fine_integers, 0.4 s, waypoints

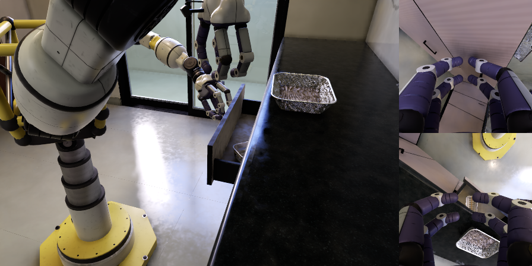R 492 -372 375, 0 -1 -100, 0 100 -1, 34, tips 29 -30 211, 29 29 211, -29 30 211, -29 -30 211. L 705 4 43, 17 -89 -43, 9 -42 90, 13, tips 30 19 234, 29 -20 234, -29 -19 234, -29 20 235. Camera 151 -1077 643, 31 80 -51, 93 -36 0
49225,-37219,37512,26,31393,-116,3374,2948,-2989,21091,2948,2945,21061,-2948,2952,21083,-2948,-2964,21083,70513,383,4336,20077,2059,1151,1302,2973,1894,23443,2948,-1968,23446,-2948,-1922,23427,-2948,1952,23455

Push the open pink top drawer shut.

49216,-37229,37501,31,31388,-40,3373,2948,-2983,21091,2948,2989,21051,-2948,2963,21074,-2948,-2972,21074,76511,-4622,4346,20054,2139,1319,1716,2967,2352,23624,2948,-1981,23404,-2948,-1937,23387,-2948,1974,23465
